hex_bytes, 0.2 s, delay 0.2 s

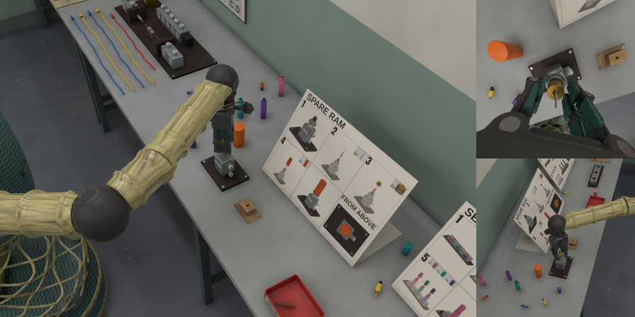R -44 997 982, 0 100 0, -14 0 -99, 38. Base. Camera 1130, 0 74 68, 100 0 0

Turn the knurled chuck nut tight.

8007F88038027FE80DD18800800800
